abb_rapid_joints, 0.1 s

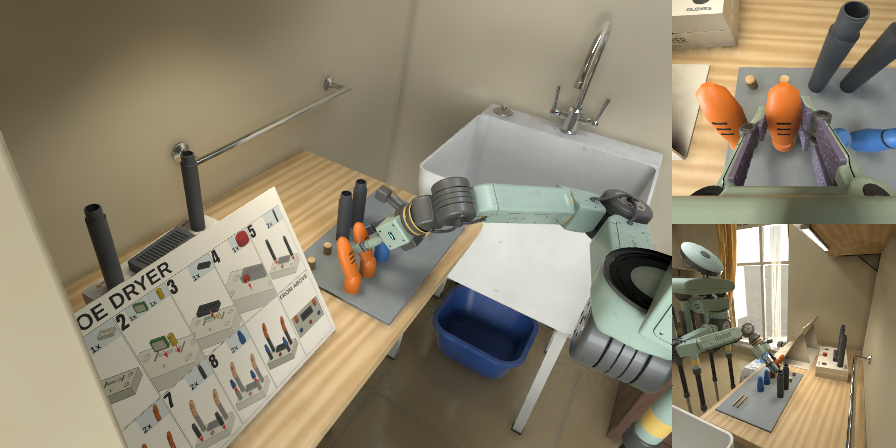R joints 80 84 -81 138 -120 73 52, 705 -45 880, 67 9 -73, 13 -99 -1, 35. Torso joints 608. Base. Camera 269 591 1514, 50 -62 -61, -75 -66 6
MoveAbsJ [80.3,84.0,-81.2,138.2,-120.3,72.6,52.4], vmax, fine, tool0;
g_MoveTo 35.2;
Set_torso [607.9];
Set_base [0.0,0.0,0.0];

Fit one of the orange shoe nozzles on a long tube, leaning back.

MoveAbsJ [80.2,84.5,-80.2,138.1,-119.3,72.9,52.3], vmax, fine, tool0;
g_MoveTo 0.0;
Set_base [0.1,-0.1,0.0];
